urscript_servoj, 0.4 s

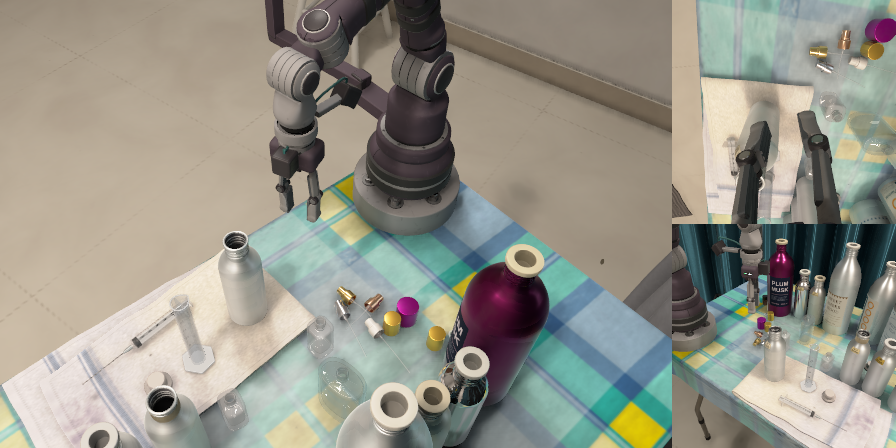R joints -8 13 2 100 1 67 -15, 244 43 192, 0 0 -100, -41 91 0, 24. Camera 528 435 737, -42 -48 -77, -76 65 1
servoj([-0.1445, 0.2209, 0.0363, 1.7465, 0.0188, 1.1755, -0.2577])
rq_move(189)

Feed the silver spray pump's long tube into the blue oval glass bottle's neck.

servoj([-0.1357, 0.2650, 0.0496, 1.9035, -0.1289, 0.9254, -0.4702])
